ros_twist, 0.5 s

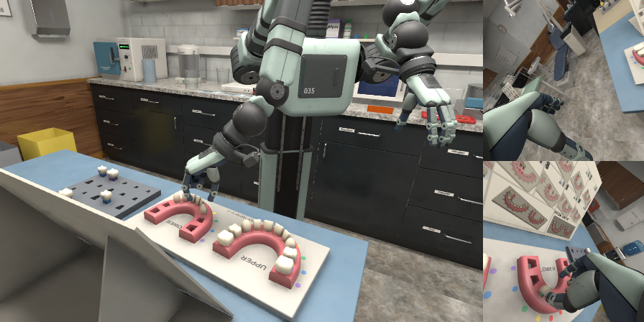R 387 -386 78, -1 -5 -100, -10 -99 6, 19, tips 13 17 105, 12 62 105, 5 36 62, -8 34 55. L 472 46 230, 0 0 -100, -100 0 0, 81, tips 13 10 103, 18 -89 104, 3 -89 105, -11 -90 102. Base. Camera 933 -408 395, -90 19 -39, 20 98 2

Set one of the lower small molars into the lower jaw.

right_twist: {linear: {x: -0.079, y: -0.154, z: 0.034}, angular: {x: 0.04, y: -0.01, z: 0.64}}
right_gripper: {position: 0.020}
right_thumb: {thumb_x: 0.000, thumb_y: 0.000, thumb_z: 0.000}
right_index: {index_x: 0.000, index_y: 0.000, index_z: 0.000}
right_middle: {middle_x: 0.000, middle_y: 0.000, middle_z: 0.000}
right_ring: {ring_x: 0.000, ring_y: 0.000, ring_z: 0.000}
left_twist: {linear: {x: 0.000, y: 0.000, z: 0.000}, angular: {x: 0.00, y: 0.00, z: 0.00}}
left_gripper: {position: 0.081}
left_thumb: {thumb_x: 0.000, thumb_y: 0.000, thumb_z: 0.000}
left_index: {index_x: 0.000, index_y: 0.000, index_z: 0.000}
left_middle: {middle_x: 0.000, middle_y: 0.000, middle_z: 0.000}
left_ring: {ring_x: 0.000, ring_y: 0.000, ring_z: 0.000}
cmd_vel: {linear: {x: 0.000, y: 0.000}, angular: {z: 0.000}}
